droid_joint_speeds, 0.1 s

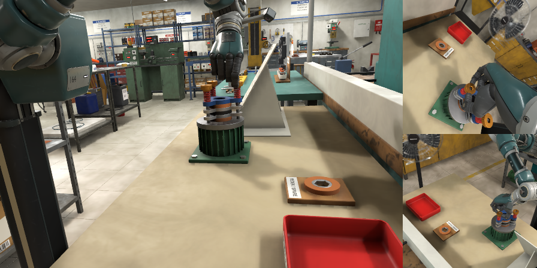R joints 121 10 -124 86 111 -102 158, 527 -62 167, 0 0 -100, -11 -99 0, 10, tips 17 28 106, 18 62 107, 6 43 69, -9 40 62, -21 40 56. Torso joints 609. Base. Camera 484 -772 264, -6 96 -28, 100 5 -7

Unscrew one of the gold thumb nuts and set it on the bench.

[0.07, 0.18, 0.06, 0.38, -0.44, 0.25, -0.57, 1.00, 0.000, 0.000, 0.000, 0.000, 0.000, 0.000, 0.000, 0.000, -0.011, 0.000, 0.000, -0.011, 0.000, 0.000, 0.000, 0.000, 0.000, 0.000, 0.00]
